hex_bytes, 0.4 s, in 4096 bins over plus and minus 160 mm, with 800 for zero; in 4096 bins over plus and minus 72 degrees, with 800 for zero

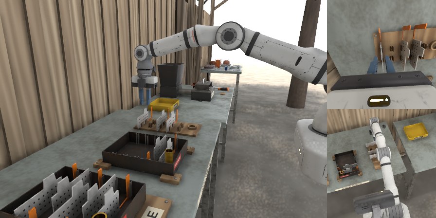R -86 259 1004, 0 100 0, 94 0 -33, 21. Base. Camera 372, 0 28 96, 100 0 0

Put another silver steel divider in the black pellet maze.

7F7803839800800800CEC800800800
